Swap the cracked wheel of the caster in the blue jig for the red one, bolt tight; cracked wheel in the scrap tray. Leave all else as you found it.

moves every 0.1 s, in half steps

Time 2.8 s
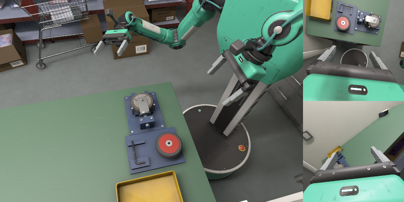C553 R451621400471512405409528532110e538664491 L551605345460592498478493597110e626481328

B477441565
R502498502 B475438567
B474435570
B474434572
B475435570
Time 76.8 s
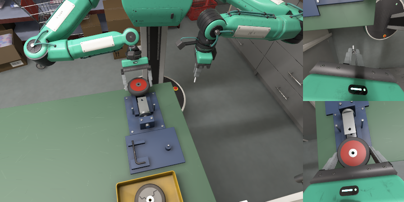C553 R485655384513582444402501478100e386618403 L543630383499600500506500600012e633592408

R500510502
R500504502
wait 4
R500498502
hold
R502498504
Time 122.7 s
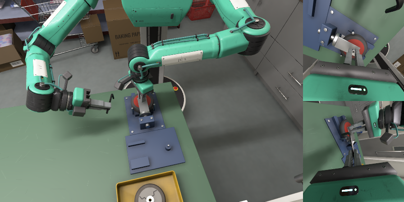C553 R461635345586548518550413496005e375625418 L487650367500600500457500590011e579585383

hold
hold
hold
L500496500498500500511
hold
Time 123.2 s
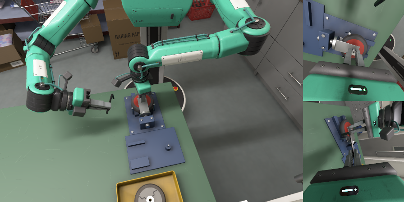C553 R461635345586548518550413496005e375625418 L487649367500600500467500595022e579585383

hold
hold
L504500502500474502500e500500500
L504500502500432502500
L502498502500404500500
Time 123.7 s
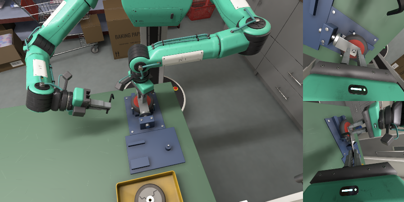C553 R461635345586548518550413496005e375625418 L487650366499600500438499579022e579585383

L500498504500394500500e498506500
L500498502498394500500
L502498502498392500500
L502498504500390500500e498506500
L502498504500392500500
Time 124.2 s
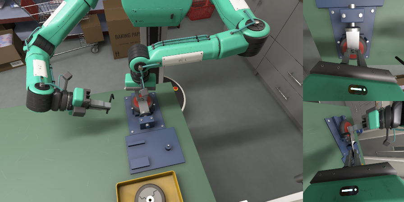C553 R461635345586548518550413496005e375625418 L487650367499600500400499490022e580587383

L502498502498392498500
L502498502498392500500
L502498502500392500500e496508500
L502498502500392500500
L502498502498392500500
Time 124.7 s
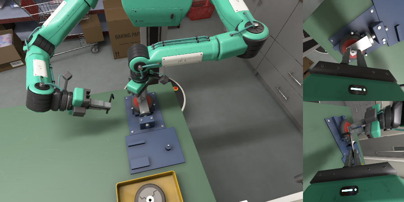C553 R461635345586548518550413496005e375625418 L487649366499600500455500411022e579589383

L502500504498394500500e496508500
L502498502500392500500
L500498502500394500500
L502498504500392500500
L502498504498394500500e498506500
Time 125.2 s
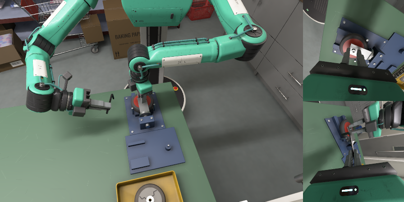C553 R461635345586548518550413496005e375625418 L487650367500600500552500414022e579592384

L502498502498392500500
L502498502498392500500
L502498502500392500500
L502498502500394500500e498512502
L500500502498394500500
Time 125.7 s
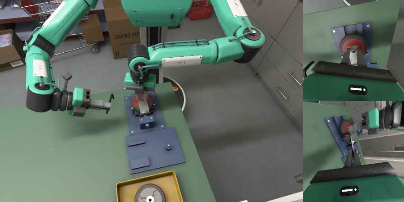C553 R461635345586548518550413496005e375625418 L487649366500600500600500498022e579595384

L500498504498392500500
L502498504498394500500e498514502
L502498502498392500500
L502498502500416500500
L502500502500460502500
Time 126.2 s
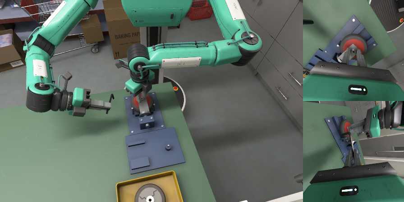C553 R461635345586548518550413496005e375625418 L487649367500600500566500575022e579599385

hold
hold
L502498504500500500478
hold
hold
L500498502
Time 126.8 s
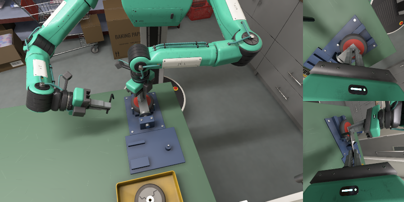C553 R461635345586548518550413496005e375625418 L487650367499600500565500576011e579599385

L500498502500524500500
L500498502500566500500e498484496
L500498502500596500500
L500498502500608500500
L500498502500610500500
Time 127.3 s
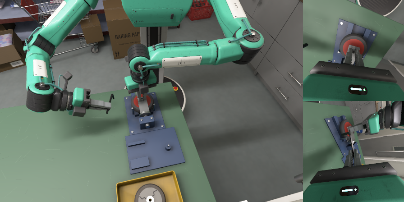C553 R461635345586548518550413496005e375625418 L487650367500600500597500524011e579596384

L500498502502608500500e500484498
L500498502502608500500
L500498500500608500500
L500498500500608502500
L500498500500608502500e500486498
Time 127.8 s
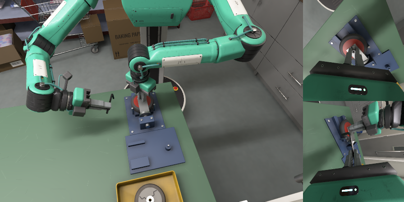C553 R461635345586548518550413496005e375625418 L487650367500600500571500430011e580593384

L500498500500606500500
L500498500500606500500
L500498500500606500500
L500498500500608502500e498488498
L500498500500608502500
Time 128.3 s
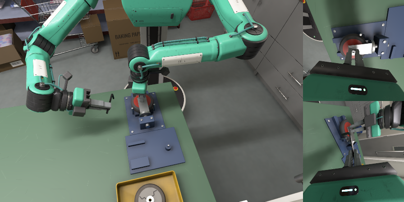C553 R461635345586548518550413496005e375625418 L487650367500600500480500402011e579590384

L500498500500608502500
L500498500500606500500
L500498500500608500500e496488498
L500498500500608502500
L500498500500606502500
